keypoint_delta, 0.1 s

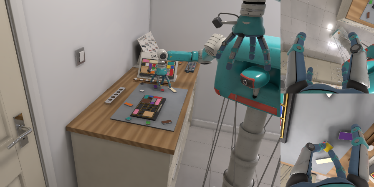R 156 633 1493, 0 100 0, 57 0 82, 13, tips 0 -13 122, 78 0 121, 0 13 122, -77 0 121. L 298 193 639, 0 100 0, -69 0 73, 126, tips 0 73 123, 73 0 123, 0 -73 123, -73 0 123. Base. Camera 695, 1 43 90, 100 -2 0

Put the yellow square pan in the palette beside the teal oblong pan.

R479500456510500510492501491t500506497i497500501m500491496r501500501 L500500500 B500500500
